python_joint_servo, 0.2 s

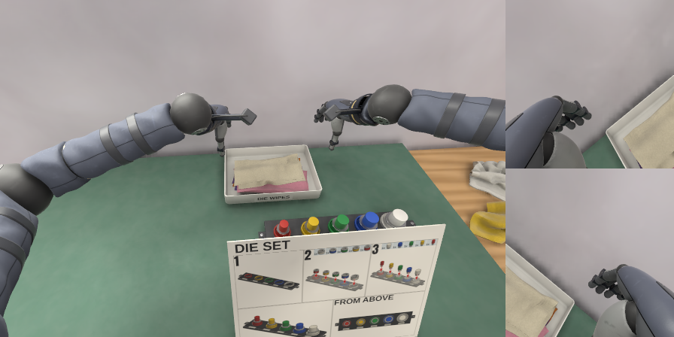R joints 99 52 -107 101 56 -43 56, 635 -206 252, 18 8 -98, 96 21 19, 87, tips 15 -4 125, 21 98 125, 4 97 126, -13 98 122, -28 97 106. L joints 71 33 -71 105 34 -78 65, 613 79 251, 19 -6 -98, -98 6 -19, 86, tips 15 4 124, 21 -97 126, 4 -97 126, -13 -97 122, -28 -97 106. Torso joints 801. Base. Head 0 48. Camera 129 0 660, 67 0 -74, 0 -100 0
right.servo_j([1.725, 0.908, -1.863, 1.771, 0.982, -0.747, 0.973])
right.gripper.move(0.087)
right.move_thumb(0.015, -0.004, 0.125)
right.move_index(0.021, 0.098, 0.125)
right.move_middle(0.004, 0.097, 0.126)
right.move_ring(-0.013, 0.098, 0.122)
right.move_little(-0.028, 0.097, 0.106)
left.servo_j([1.234, 0.567, -1.236, 1.830, 0.597, -1.367, 1.137])
left.gripper.move(0.086)
left.move_thumb(0.015, 0.004, 0.124)
left.move_index(0.021, -0.097, 0.126)
left.move_middle(0.004, -0.097, 0.126)
left.move_ring(-0.013, -0.097, 0.122)
left.move_little(-0.028, -0.097, 0.106)
torso.move(0.801)
base.move(0.000, 0.000, 0.000)
head.move(0.000, 0.839)

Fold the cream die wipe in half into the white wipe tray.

right.servo_j([1.749, 0.982, -1.852, 1.854, 0.967, -0.761, 0.966])
right.gripper.move(0.096)
right.move_thumb(0.015, -0.010, 0.123)
right.move_index(0.021, 0.103, 0.125)
right.move_middle(0.004, 0.104, 0.126)
right.move_ring(-0.013, 0.105, 0.121)
right.move_little(-0.028, 0.103, 0.103)
left.servo_j([1.238, 0.615, -1.222, 1.932, 0.590, -1.415, 1.157])
left.gripper.move(0.095)
left.move_thumb(0.015, 0.010, 0.123)
left.move_index(0.021, -0.103, 0.125)
left.move_middle(0.004, -0.104, 0.125)
left.move_ring(-0.013, -0.104, 0.122)
left.move_little(-0.028, -0.104, 0.103)
